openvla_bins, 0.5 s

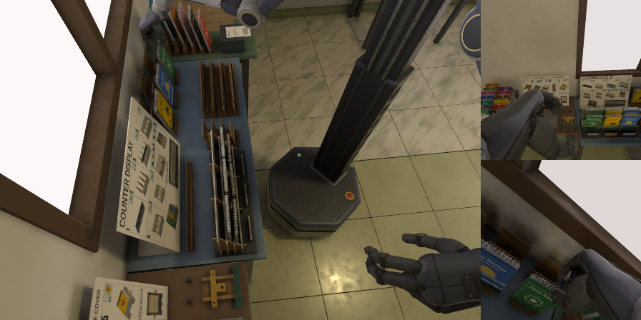R -337 -465 1161, 7 49 87, -99 11 1, 11, tips 15 29 124, 15 65 125, 7 43 74, -10 40 66, -22 39 59. L 236 137 451, -28 -1 96, 91 -31 26, 57, tips 15 -11 124, 24 -82 125, 6 -83 125, -10 -40 66, -22 -39 60. Base. Camera 1750, -1 -49 -87

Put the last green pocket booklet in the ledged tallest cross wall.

132 138 145 128 127 126 27 128 128 128 128 128 128 128 128 128 128 128 128 128 128 128 128 128 128 128 128 128 150 128 128 128 128 128 128 128 128 128 128 128 128 128 128 128 128 128 128
